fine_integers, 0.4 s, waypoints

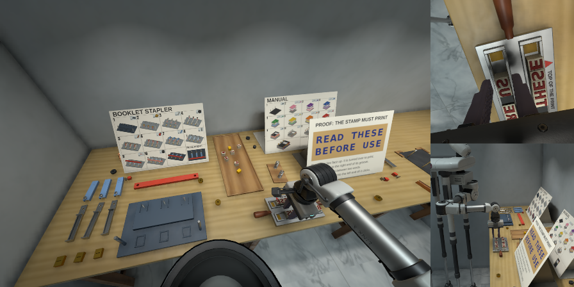R 507 -247 856, 0 0 -100, 97 25 0, 28. Base. Camera 252 7 1423, 72 6 -69, 8 -100 0
50737,-24689,85575,19275,24772,42,2778,0,0,0

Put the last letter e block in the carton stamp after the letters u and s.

55409,-20672,86342,24462,19731,-25,2778,-7,-4,0
